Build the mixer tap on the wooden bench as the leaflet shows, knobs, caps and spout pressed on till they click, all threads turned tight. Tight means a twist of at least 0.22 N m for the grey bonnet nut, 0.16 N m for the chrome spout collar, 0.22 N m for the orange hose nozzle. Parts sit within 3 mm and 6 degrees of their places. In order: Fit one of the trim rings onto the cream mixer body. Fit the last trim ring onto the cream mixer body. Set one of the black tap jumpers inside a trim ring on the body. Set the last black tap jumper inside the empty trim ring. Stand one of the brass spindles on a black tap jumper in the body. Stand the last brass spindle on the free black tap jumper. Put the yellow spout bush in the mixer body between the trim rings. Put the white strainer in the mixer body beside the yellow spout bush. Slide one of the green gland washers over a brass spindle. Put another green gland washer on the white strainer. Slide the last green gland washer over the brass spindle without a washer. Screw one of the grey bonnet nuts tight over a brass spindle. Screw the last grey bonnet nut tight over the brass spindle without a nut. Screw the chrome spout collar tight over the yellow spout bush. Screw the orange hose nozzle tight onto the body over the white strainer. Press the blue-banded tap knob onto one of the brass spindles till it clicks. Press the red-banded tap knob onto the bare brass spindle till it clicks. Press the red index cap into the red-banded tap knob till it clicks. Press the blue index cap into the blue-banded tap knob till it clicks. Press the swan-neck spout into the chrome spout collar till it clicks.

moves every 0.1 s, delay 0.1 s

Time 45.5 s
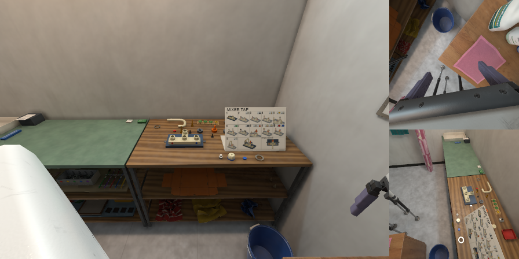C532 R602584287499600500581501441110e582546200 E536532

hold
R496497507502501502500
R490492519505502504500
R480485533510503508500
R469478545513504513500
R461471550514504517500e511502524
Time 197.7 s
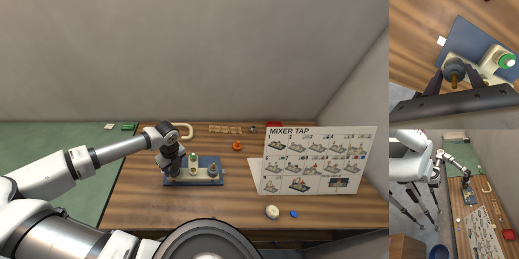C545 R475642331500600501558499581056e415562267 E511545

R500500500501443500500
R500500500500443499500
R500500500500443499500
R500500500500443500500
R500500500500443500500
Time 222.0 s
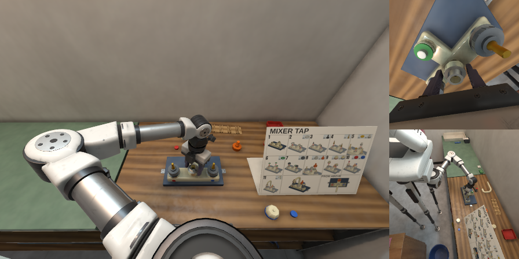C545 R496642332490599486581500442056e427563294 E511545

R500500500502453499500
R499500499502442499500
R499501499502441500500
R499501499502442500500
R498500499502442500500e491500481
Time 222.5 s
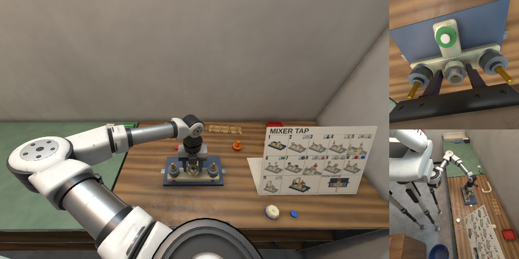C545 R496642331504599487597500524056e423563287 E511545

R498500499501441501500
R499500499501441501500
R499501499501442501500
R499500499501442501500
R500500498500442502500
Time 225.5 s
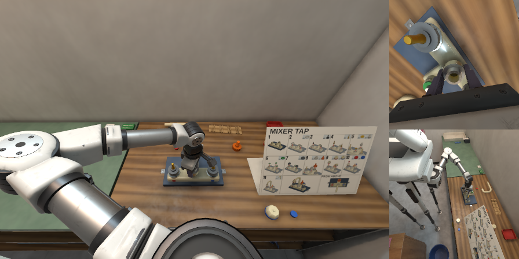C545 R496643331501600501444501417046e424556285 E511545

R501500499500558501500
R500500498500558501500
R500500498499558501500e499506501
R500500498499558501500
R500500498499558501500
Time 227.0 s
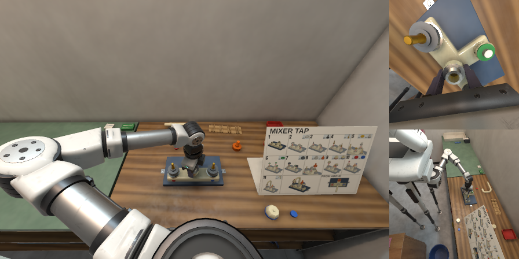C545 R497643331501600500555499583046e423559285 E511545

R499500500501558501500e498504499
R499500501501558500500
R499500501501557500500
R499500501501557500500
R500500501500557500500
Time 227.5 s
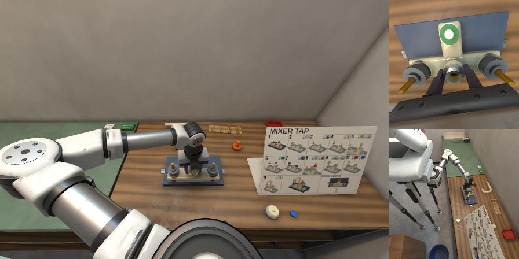C545 R496643331500600501600500493046e423560285 E511545

R500500501500557500500
R500500501500553500510
R500500501500534500500
hold
R501499500500502500500
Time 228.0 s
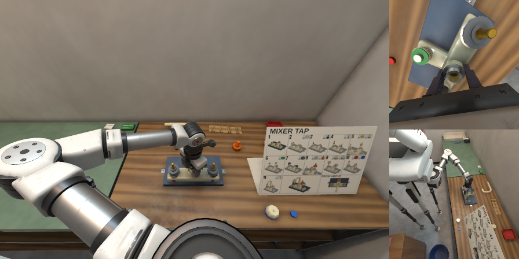C545 R496643331500600501563500422046e423560285 E511545

hold
R500500500
hold
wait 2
R500500500500477500500
R500500500500454500500
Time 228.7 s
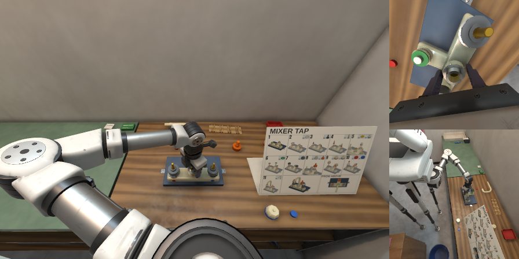C545 R496643331500600501565500424056e423560285 E511545

R500500500500444500500e498503499
R501500500500443500500
R501500500501443500500
R500500500501443500500
R500500500500443499500
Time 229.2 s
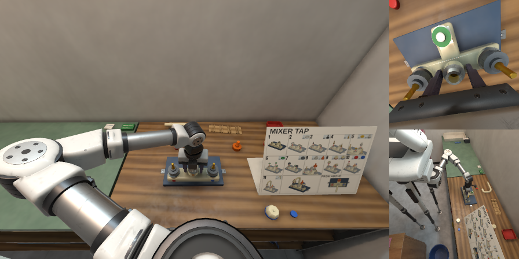C545 R496643331500600501599500516056e423560285 E511545

R500500500500443499500
R500500500500443500500
R500500500500443500500
R500500500500443500500
R500500500500443500500
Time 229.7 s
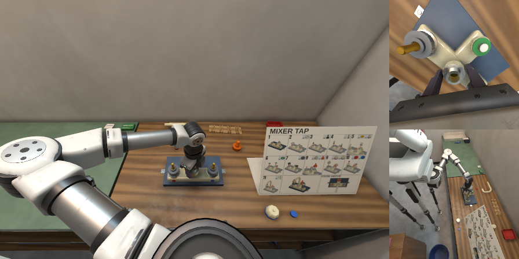C545 R496643331500600501536499593056e423559286 E511545

R500500500500443500500
R500500500500443500500
R499500500501443500500e498503498
R499500500501443500500
R500500500500443499500
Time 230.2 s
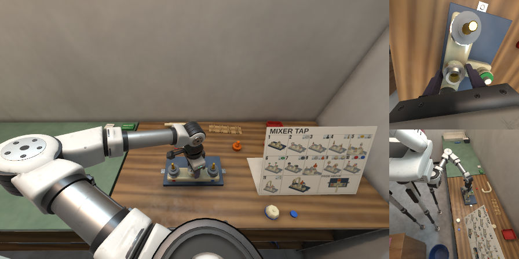C545 R496643331500600501437499578056e423559285 E511545

R500500500500443499500
R500500500500443500500
R500500500500443500500
R500500500500443500500
R500500500500443500500
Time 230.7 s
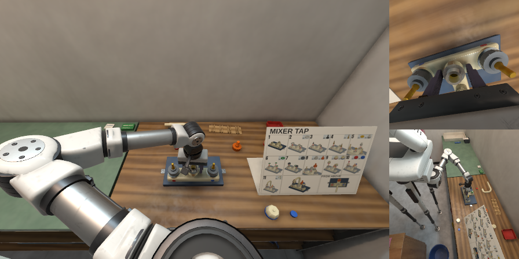C545 R496643331501600501401501484056e423557285 E511545

R500500500500444500500
R500500500500444500500
R500500500500443500500
R500500500500443500460
R500500500500443500460
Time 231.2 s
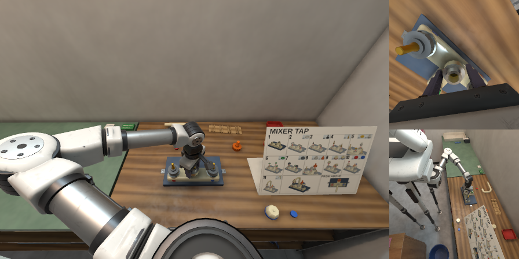C545 R496643331501600501463501407056e424556285 E511545

R500500500500447500460e500500500
R500500500500466500460
R500500500500487500490
R500500500500498500490
R500500500500504500490
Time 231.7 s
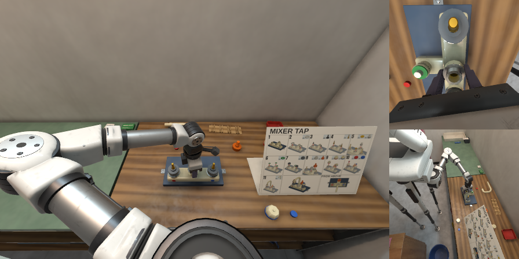C545 R496643331501600501524500403046e424555286 E511545

R500500500500523500500
R500500500500544500500
R500500500500555500500
R500500500500557500500
R500500500500557500500
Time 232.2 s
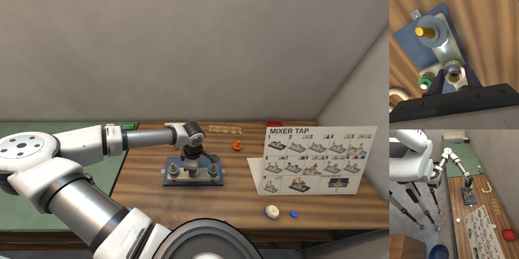C545 R496643331501600501461501408046e424556285 E511545

R500500499500557500500
R500500499500557500500
R500500499500557500500
R500500499500557500500
R500500499500557500500e500504500
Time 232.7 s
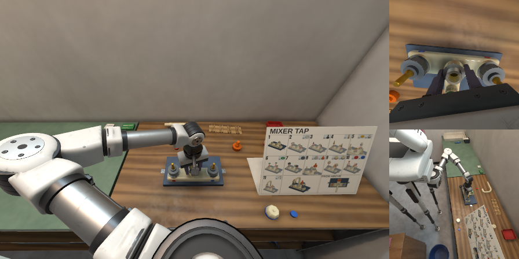C545 R496643331501600501401501487046e424557285 E511545

R500500499500557500500
R500500499500557500500
R499500499500557500500
R499500499500557500500
R499500499500557501500
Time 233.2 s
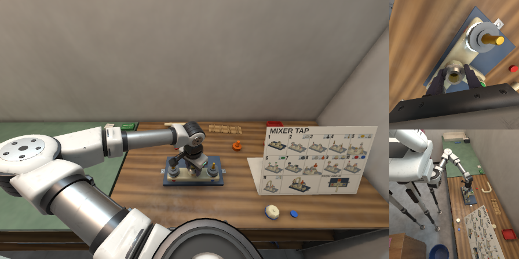C545 R496643331501600501431500572046e423558285 E511545

R499500499500557501500
R499500500500557500500
R499500500500557500500
R499500500500557501500e499503500
R499500500500557501500
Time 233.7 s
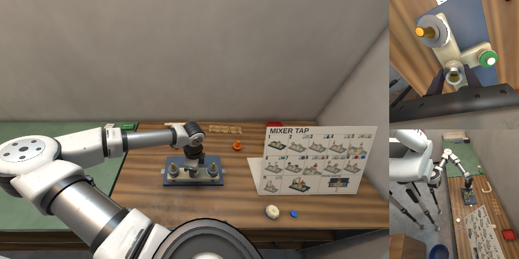C545 R496643331501600501537499593046e423559285 E511545

R499500500500557500500
R499500500500557500500
R499500500500557501500
R499500501500557500500
R500500501500557500500
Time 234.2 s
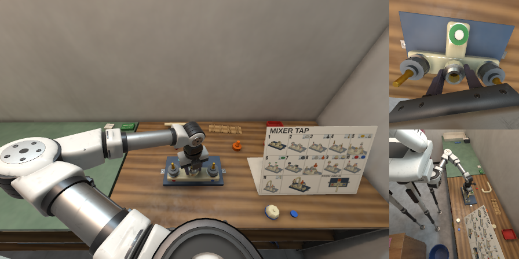C545 R496643331501600501599499514046e423559285 E511545

R500500501500557501500
R500500501500557500500
R500500501500553500510
R500500500501534500500
hold
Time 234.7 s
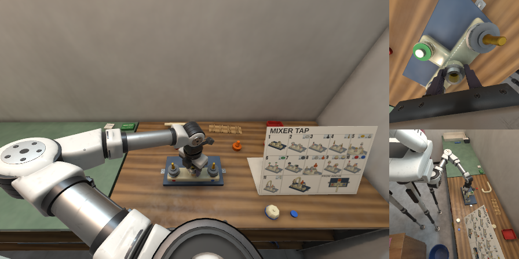C545 R496643331500600501567500426046e423559285 E511545

R500500500500502500500
hold
hold
hold
hold
R500500500500477500500
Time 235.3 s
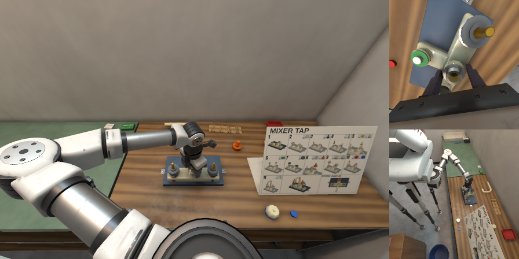C545 R496643331501600501563500422056e423559285 E511545

R500500500500454500500e501500501
R500500500500444500500
R500500500500443500500
R500500500500443500500e501500501
R500500500500443500500
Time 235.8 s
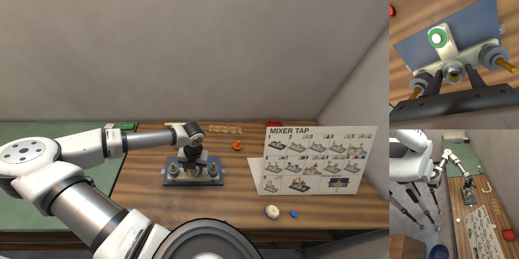C545 R496643331500600501600500506056e423559285 E511545

R500500501500443500500
R500500500500443500500
R500500500501443500500e500501500
R500500500501443500500
R500500500500443499500
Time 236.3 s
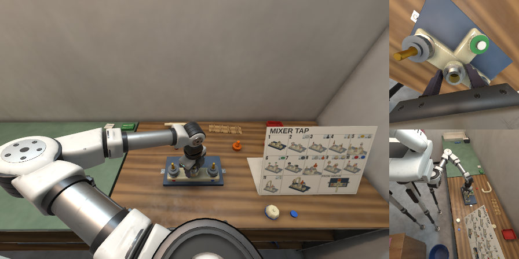C545 R496643331500600501545499589056e423559285 E511545

R500500500500443499500
R500500500500443500500
R500500500500443500500
R500500500500443500500
R500500500500443500500e498501499
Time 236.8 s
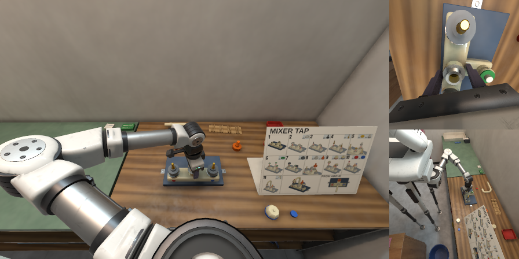C545 R496643331500600501454500589056e423558286 E511545

R500500500501444500500
R500500500501443500500
R500500500500443500500
R501500500500443499500
R500500500500443500500
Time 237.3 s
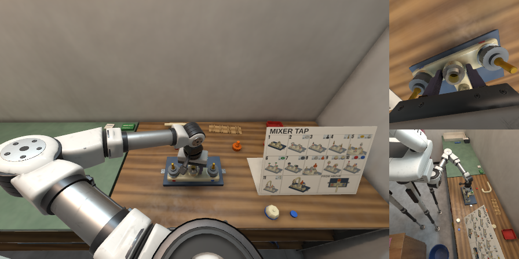C545 R496643331501600501400501495056e423558286 E511545

R500500500500443500500
R500500500500443500500
R500500500500443500500
R500500500500443500500e499500499
R500500500501444500460
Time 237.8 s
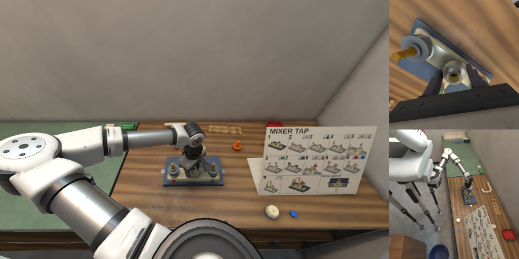C545 R496643331501600501454501411056e424557286 E511545

R500500500501444500460
R500499500500447500460
R500500500500466500500
R500500501500487500500
R500500500500498500460
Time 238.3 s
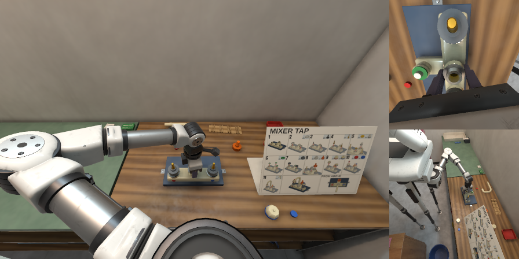C545 R496643331500600501524501403045e424556286 E511545

R500500500500504500490
R500500500500524500490
R500500500500545500490
R500500500500556500500
R500500500500558500500e500504500
